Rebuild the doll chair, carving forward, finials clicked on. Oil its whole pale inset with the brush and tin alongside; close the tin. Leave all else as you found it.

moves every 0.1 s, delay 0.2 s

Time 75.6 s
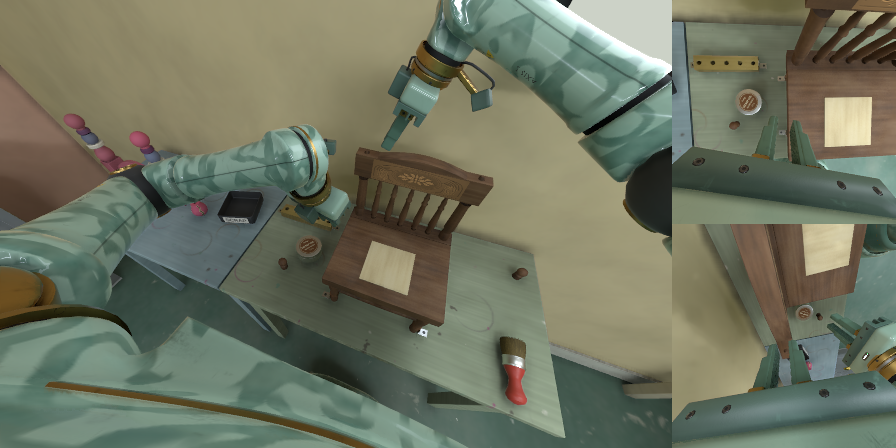C552 R521561349471595513464501407015e573529282 L494595329519594529583500444019e415566317 E521552

R481503506
R488507503500500499500
R495510502
R499511501
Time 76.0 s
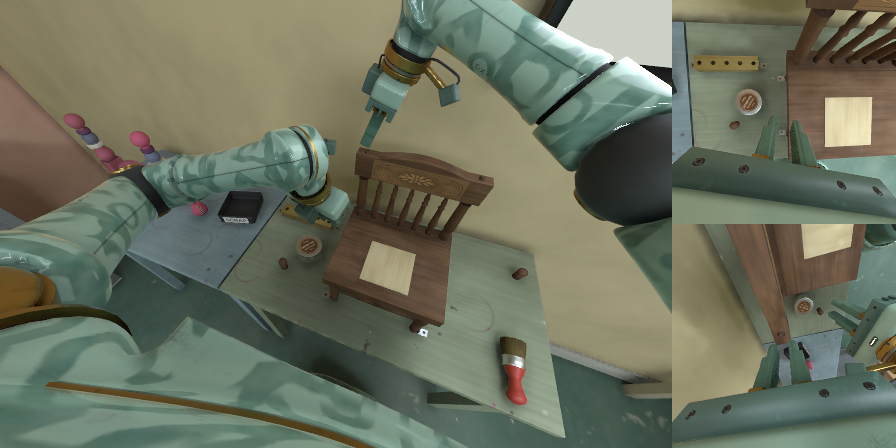C552 R513563352473596512463502407015e562528284 L494595329519594529583500444019e415566317 E521552

R500509500
R500506499
R500505499
R500505499
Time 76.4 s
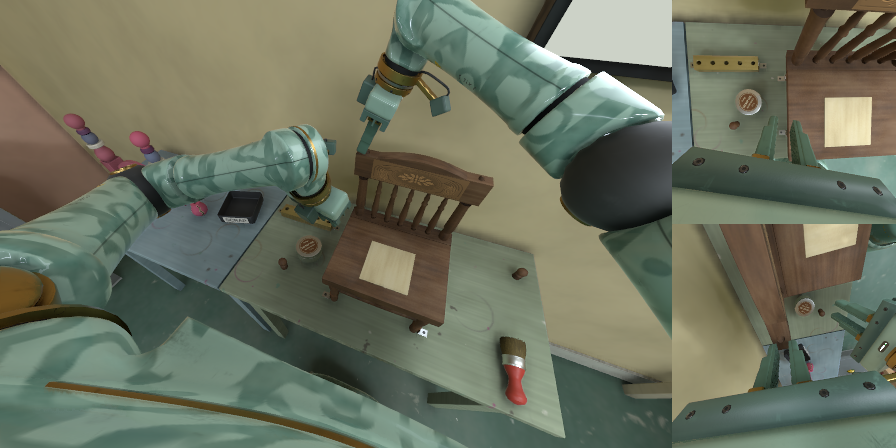C552 R513567352473596512463502407015e562531284 L494595329519594529583500444019e415566317 E521552

R500505500
R499507500
R499508500
R498510500
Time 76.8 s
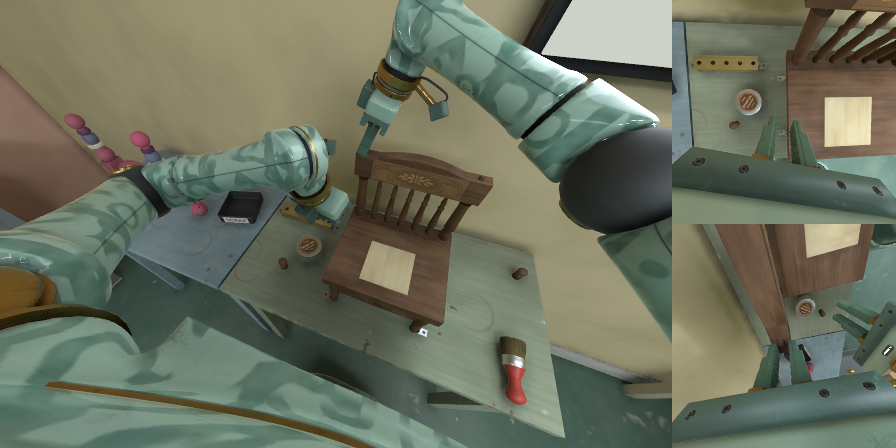C552 R513568353473595513463502407015e562532285 L494595329519594529583500444019e415566318 E521552

R498513500
R498515500
R498518500
R498520500
R498522500
R497525500
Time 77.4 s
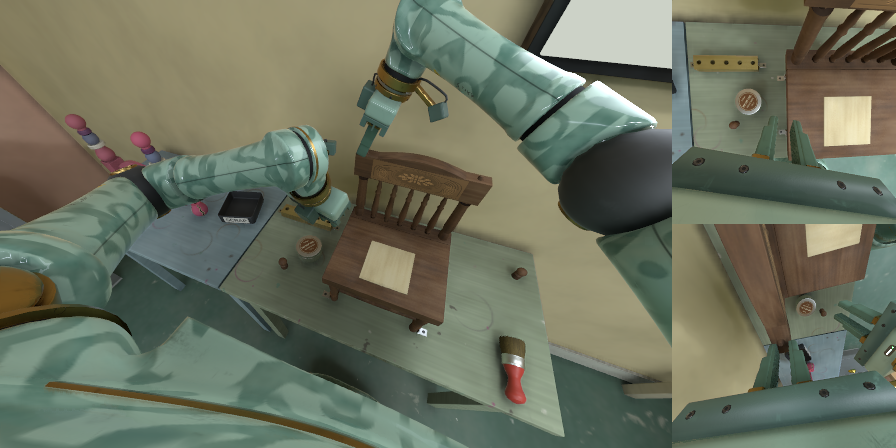C552 R513568353473595514463503407015e563532285 L494595329519594529583500444019e415566318 E521552

R497527500
R497529500
R500502503500500500500 L500501503
hold
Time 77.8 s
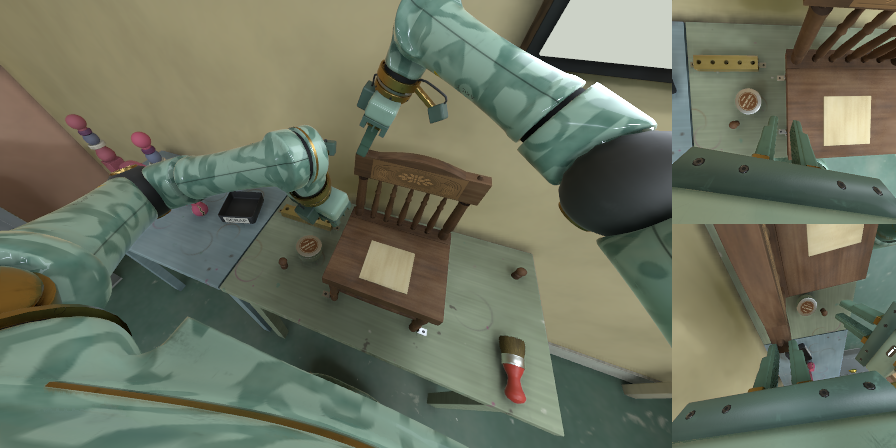C552 R513568354473595515463504407015e563532285 L494595329519594529583500444019e415566318 E521552

hold
hold
hold
hold
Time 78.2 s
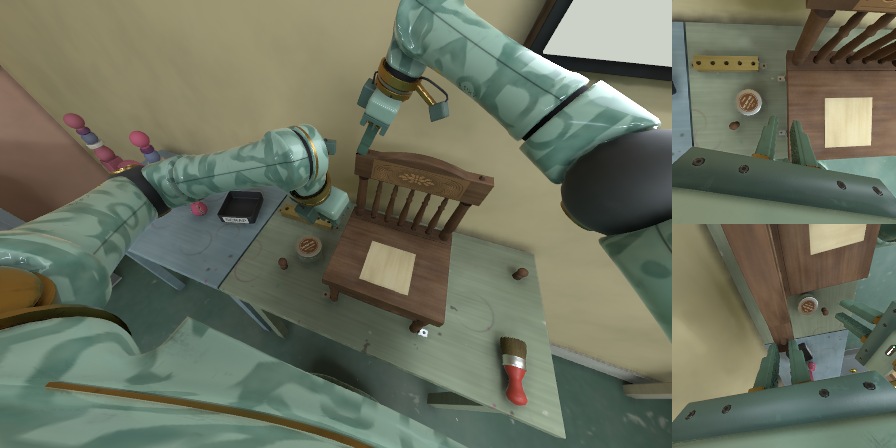C552 R513568354473595515463504407015e563532284 L494595329519594529583500444019e415566318 E521552

R499503499
R499505499
R499507499
R498509499
R498512499
R498514499
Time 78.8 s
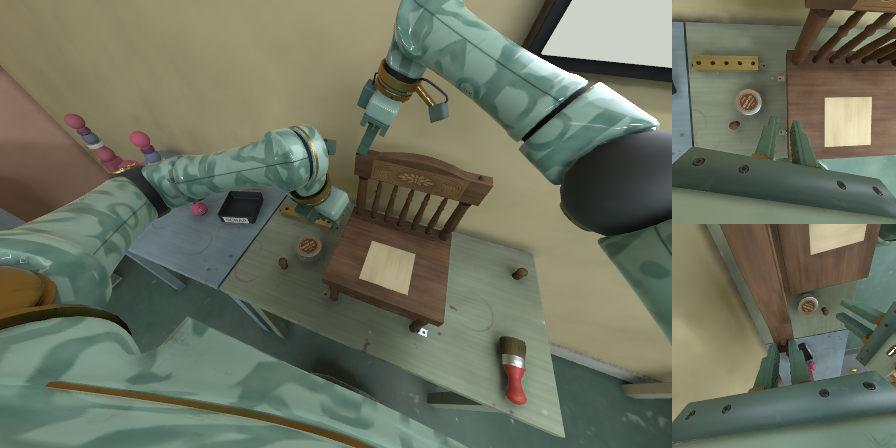C552 R513568354473595516462504407014e563532285 L494595329519594529583500444019e415566318 E521552

R498516499
R498517499
R498518499
R498520499
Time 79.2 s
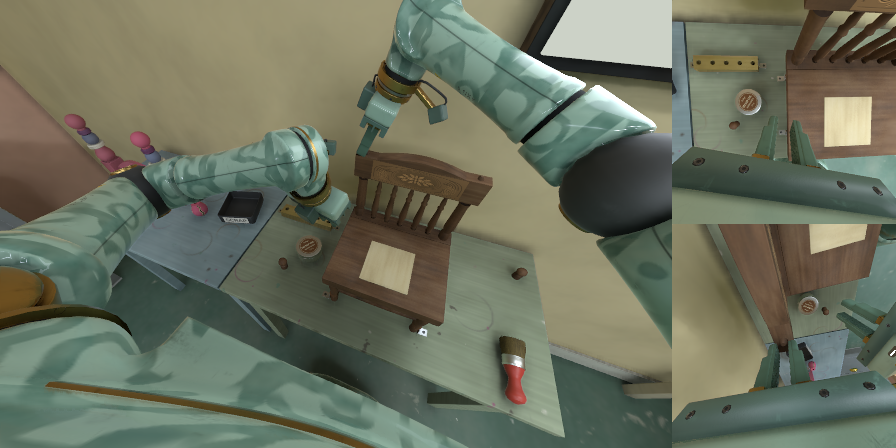C552 R513569354472595516462505407014e563533285 L494595329519594529583500444019e415566318 E521552

R498522499
R500500501500500500500
R500497500499500500500
hold
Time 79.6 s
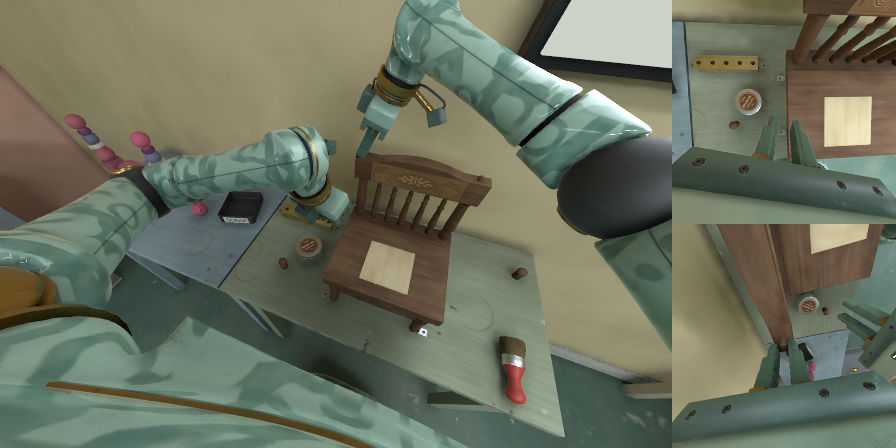C552 R513569354472595516462504407015e564533285 L494595329519594529583500444019e415566317 E521552

hold
hold
R500500500
R500500499500500499500
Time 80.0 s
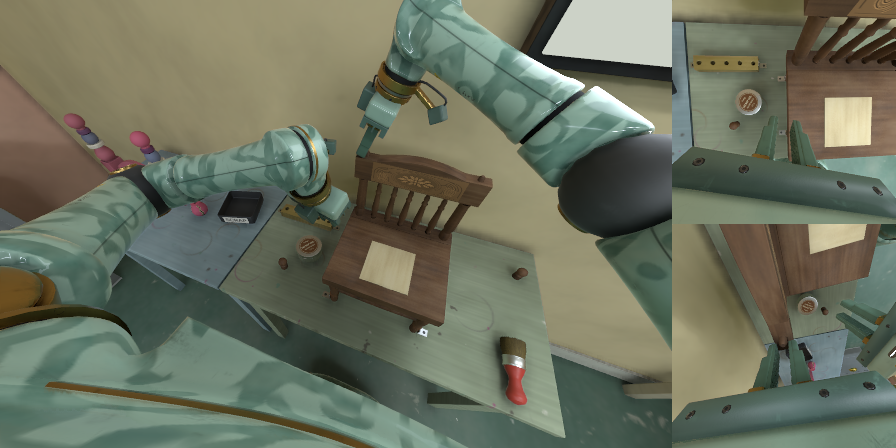C552 R513569354472595515462504407015e563533284 L494595329519594529583500444019e415566317 E521552

R500502499
R500503499
R499505499
R499505500
R499508500
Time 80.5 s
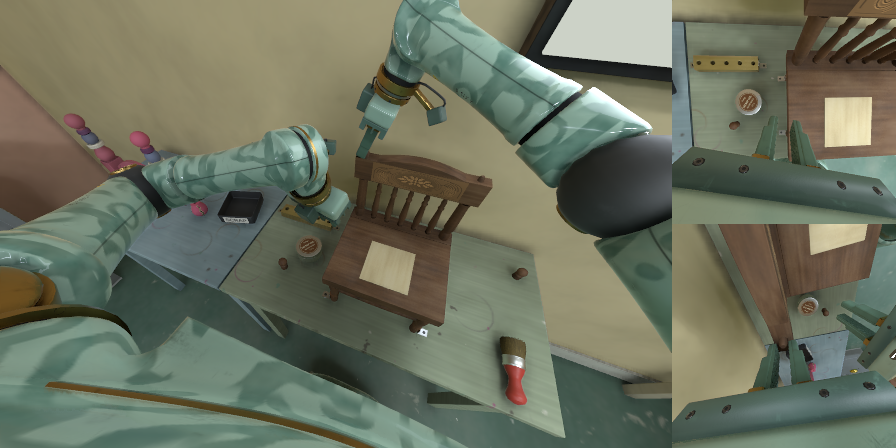C552 R513570353473595515462504407015e563533284 L494595329519594529583500444019e415566317 E521552

R499510500
R499512500
R499514500
R499516501
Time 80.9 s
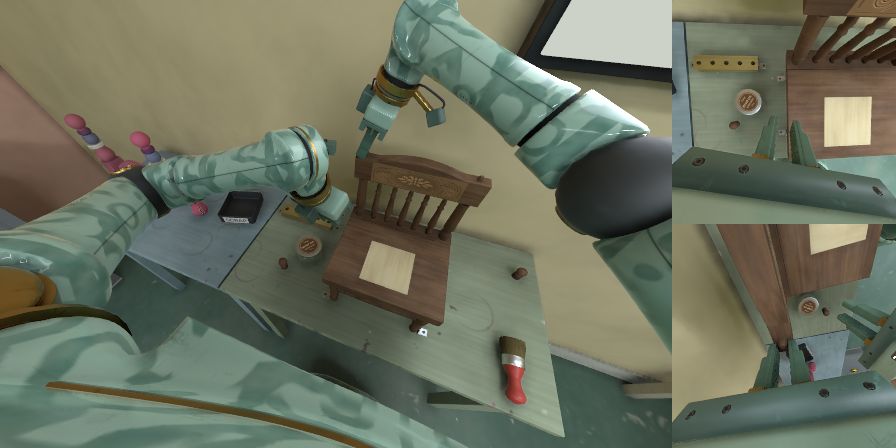C552 R513570354473595516462504408014e563534285 L494595329519594529583500444019e415566318 E521552

R498519501
R498521501
R498521501
hold
hold
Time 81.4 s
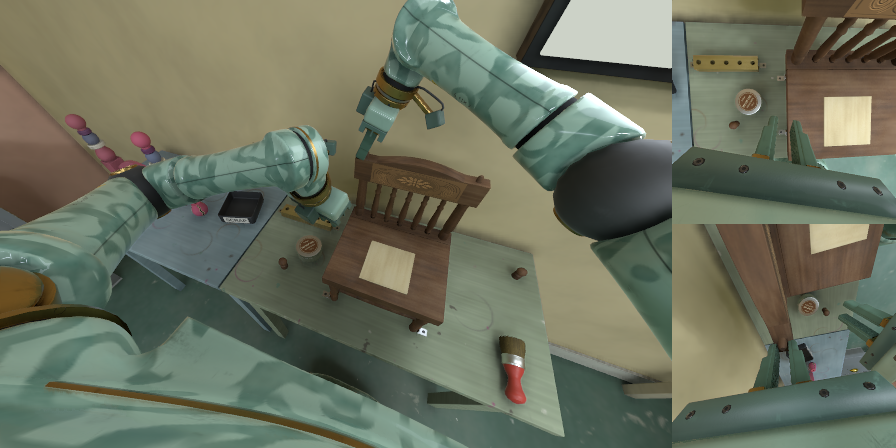C552 R513571354472595516462504408014e563534285 L494595329519594529583500444019e415566318 E521552

hold
R499511500
R500501499
R500491499
R501481497501499499500
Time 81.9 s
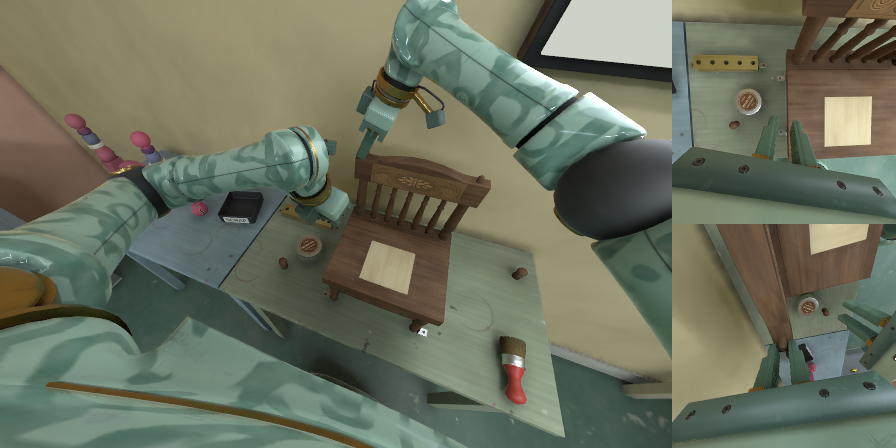C552 R513570353473595515462504408015e563534284 L494595329519594529583500444019e415566317 E521552

R507475486502498498500
R516476474502496496500
R526485464501494495500
R531494458501493493500
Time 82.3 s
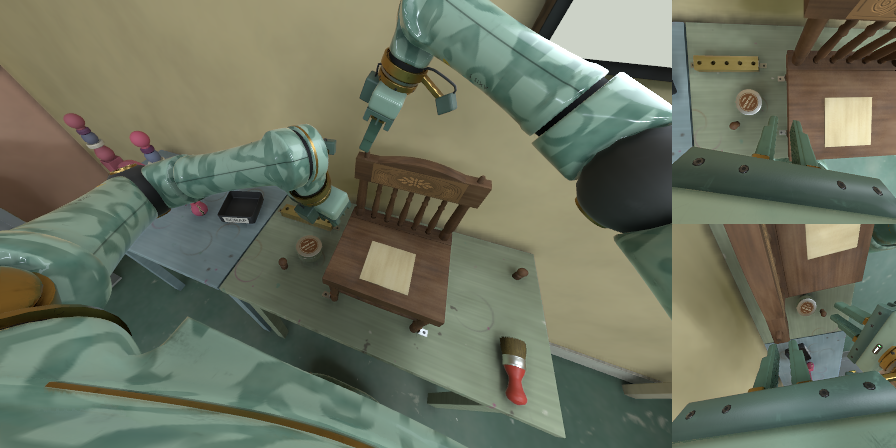C552 R516561348476596516465507407015e570530283 L494595329519594529583500444019e415566317 E521552

R535502456501492492500
R537506457501491492537
R539510460501491492500
R541514464500491492500
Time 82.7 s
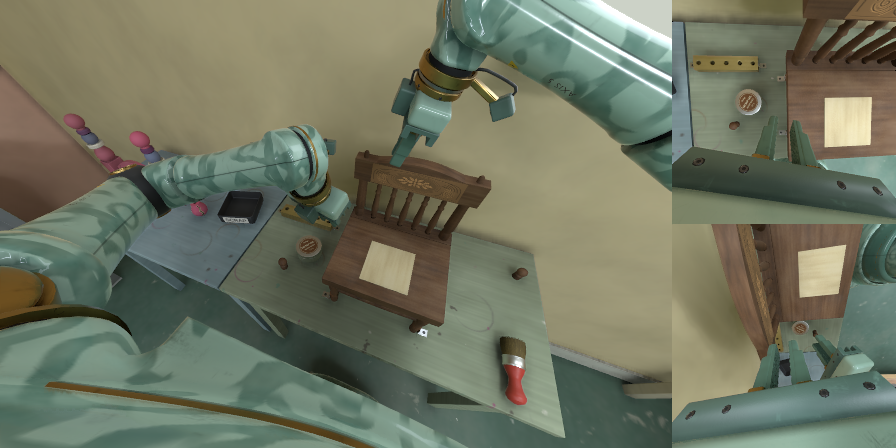C552 R530561331484597517477513404024e590529276 L494595329519594529583500444019e415566317 E521552

R543517467500492492500
R544520470500492492500
R545524474500491492500
R545526478499491492500
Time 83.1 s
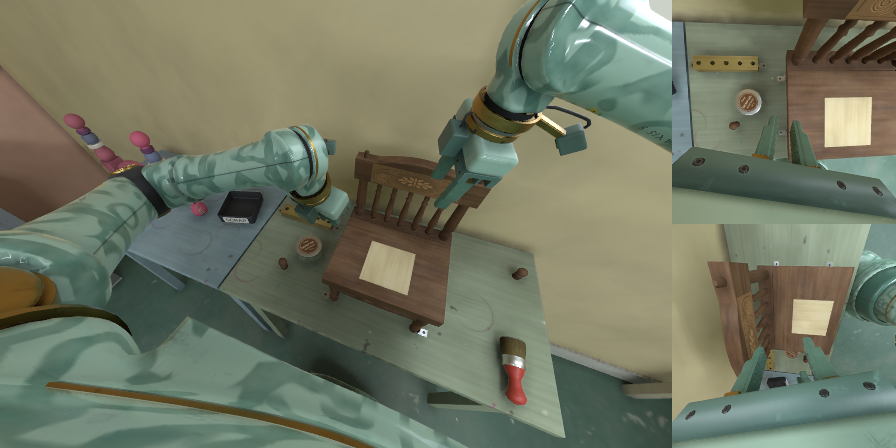C552 R548568317493598518490517402052e607532265 L494595329519594529583500444019e415566317 E521552

R545528481499492492500
R544530484500492492500
R544531487500492492500
R543532490500492492500e515527471
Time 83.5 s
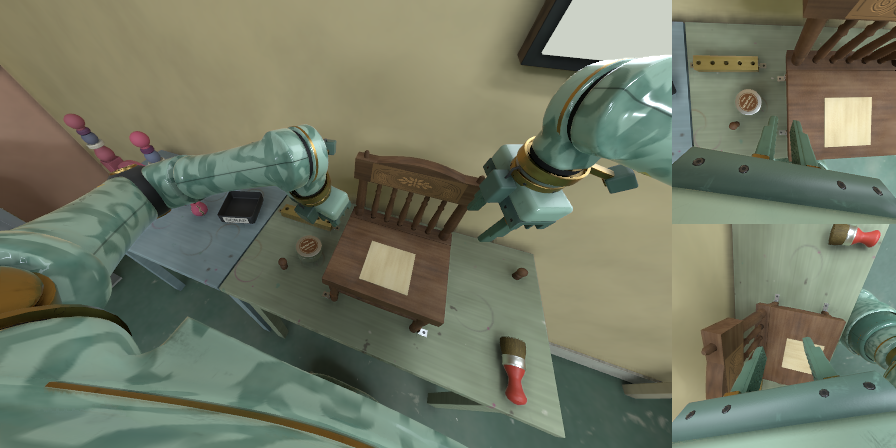C552 R567580309502598518505518402052e618541252 L494595329519594529583500444019e415566317 E521552

R543533494500492492500
R543534496499492492500
R543534499499493492500
R542534501499493492500
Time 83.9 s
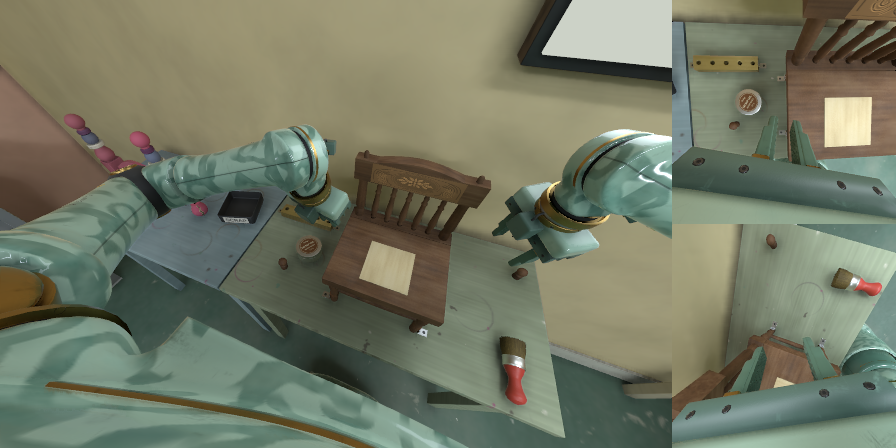C552 R585594306511598518519516403052e623551240 L494595329519594529583500444019e415566317 E521552

R541534504500493492500
R541535506500492492500
R540535509499492493500
R540535511499493493500
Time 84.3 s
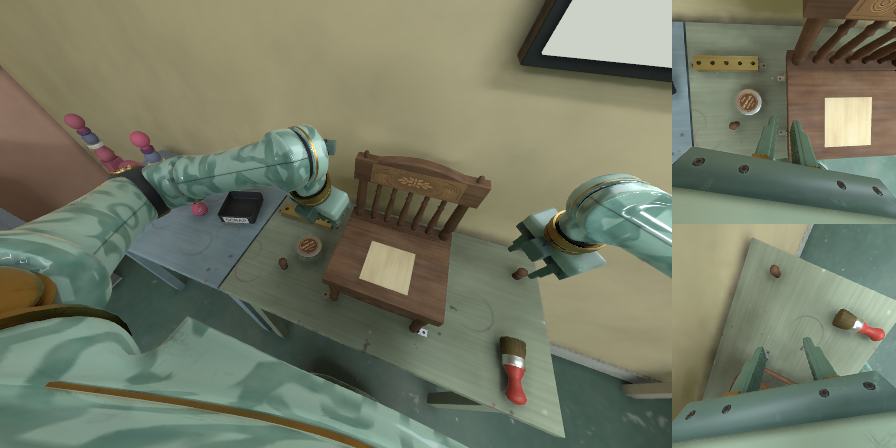C552 R603609307520596518531511406052e624559232 L494595329519594529583500444019e415566317 E521552

R539535514499493492500
R538534516499492492500
R536532519499493492500
R533529519500494493500
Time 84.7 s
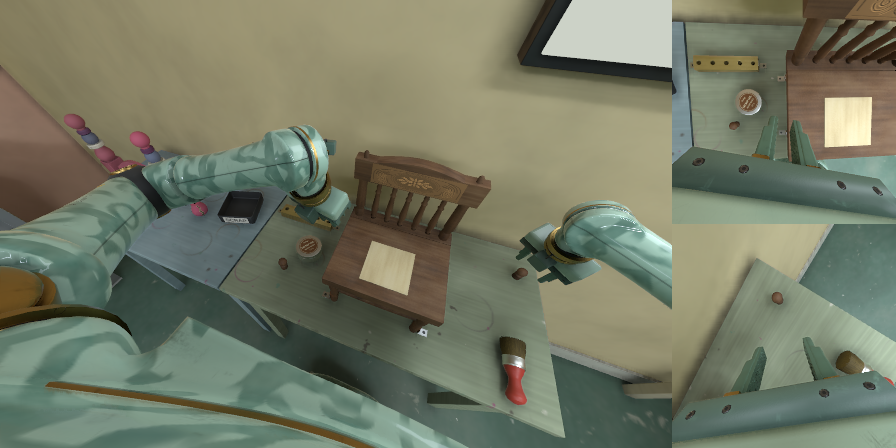C552 R621624312529594518542504409052e622565233 L494595329519594529583500444019e415566317 E521552

R525524516500495494500
R516519511500496496500
R509516508
R506514506
